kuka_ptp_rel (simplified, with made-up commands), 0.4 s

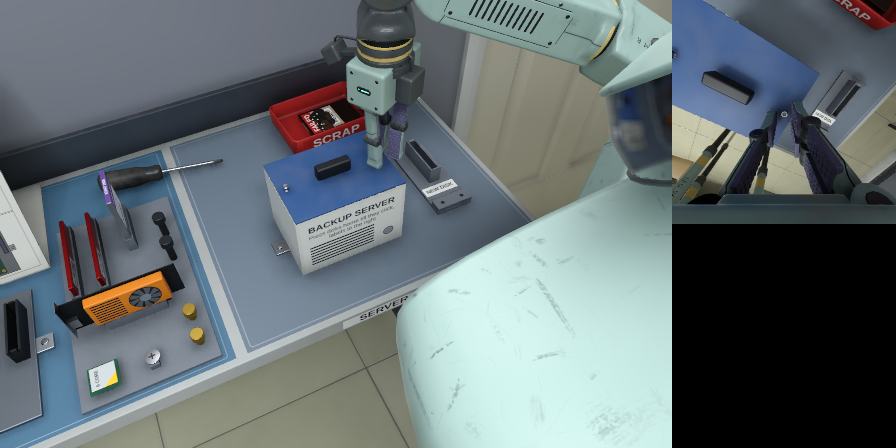R joints 66 106 -57 119 122 -109 -146, 569 -12 133, 0 0 -100, 49 -87 0, 18. Torso joints 560. Camera 104 249 611, 60 -24 -77, -42 -91 -4

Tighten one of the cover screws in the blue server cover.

PTP_REL {A1 -0.88, A2 -1.37, A3 0.83, A4 -0.25, A5 -0.69, A6 -1.59, A7 -13.03}
